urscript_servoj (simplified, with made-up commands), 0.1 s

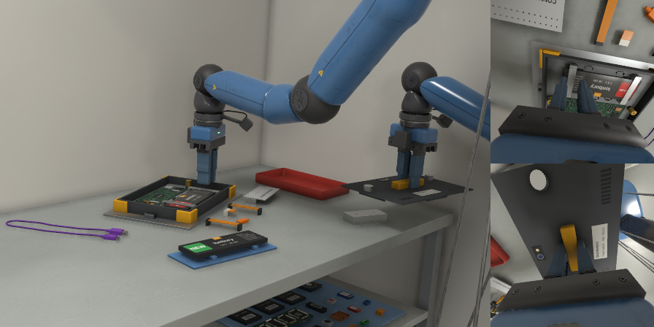R joints -46 18 94 0 -111 -79, 395 113 954, 0 0 -100, -81 -58 0, 21. L joints 38 32 64 0 -97 27, 504 553 917, -1 -1 -100, -91 41 1, 23. Torso joints 767. Base. Camera -1107 593 1317, 97 -8 -22, -7 -100 6
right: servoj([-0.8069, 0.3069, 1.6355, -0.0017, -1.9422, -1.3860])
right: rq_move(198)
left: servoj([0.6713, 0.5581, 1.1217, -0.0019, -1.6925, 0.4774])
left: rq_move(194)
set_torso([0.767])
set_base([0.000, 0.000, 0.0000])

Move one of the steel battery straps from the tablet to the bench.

right: servoj([-0.8069, 0.3067, 1.6377, -0.0015, -1.9443, -1.3859])
right: rq_move(255)
left: servoj([0.6733, 0.5807, 1.0328, -0.0026, -1.6189, 0.4749])
set_base([0.000, 0.000, 0.0001])
